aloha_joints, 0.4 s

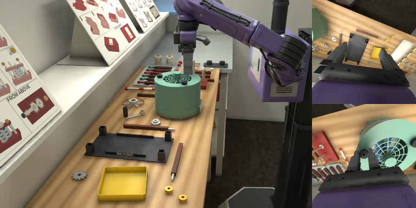R joints 125 32 73 108 86 102 -133, 430 -74 195, 0 -1 -100, 16 99 -1, 26. L joints 155 61 52 90 60 146 146, 444 385 352, 0 0 -100, 0 100 0, 94. Torso joints 727. Base. Camera 471 1472 704, 7 -91 -41, -100 -6 -3
[2.709, 1.057, 0.915, 1.564, 1.044, 2.553, 2.541, 1.00, 2.174, 0.565, 1.275, 1.884, 1.507, 1.778, -2.319, 0.27, 0.727, 0.000, 0.000, 0.000]

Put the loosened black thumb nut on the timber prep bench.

[2.709, 1.056, 0.915, 1.563, 1.044, 2.553, 2.541, 1.00, 2.198, 0.629, 1.252, 1.855, 1.492, 1.828, -1.601, 0.00, 0.727, 0.000, 0.000, 0.000]
